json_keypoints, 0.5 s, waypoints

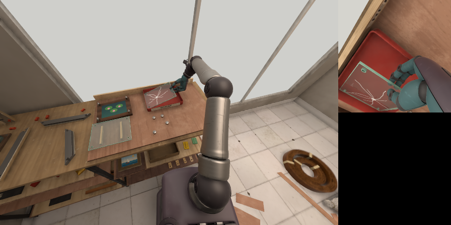R 670 101 90, -24 90 -35, 8 -34 -94, 5, tips 16 40 122, 23 59 125, 6 59 124, -10 43 55, -22 42 51. Base. Camera 20 149 608, 64 -3 -77, -5 -100 0
{"arm": {"points": [698.9, -7.8, 131.9, 669.0, 104.9, 101.0, 671.0, 96.4, 78.0], "thumb": [15.9, 39.6, 122.3], "index": [23.3, 59.0, 124.6], "middle": [5.8, 59.3, 123.8], "ring": [-10.5, 43.2, 55.5], "little": [-22.0, 42.0, 50.6]}, "base": [0.0, 0.0, 0.000]}

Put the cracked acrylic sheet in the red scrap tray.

{"arm": {"points": [684.0, 41.9, 159.7, 662.5, 125.6, 72.0, 673.8, 79.9, 43.0], "thumb": [14.6, 23.7, 124.5], "index": [23.3, 76.6, 124.7], "middle": [5.8, 78.0, 125.0], "ring": [-10.4, 41.2, 60.5], "little": [-21.3, 40.2, 54.3]}, "base": [0.4, -0.4, 0.000]}
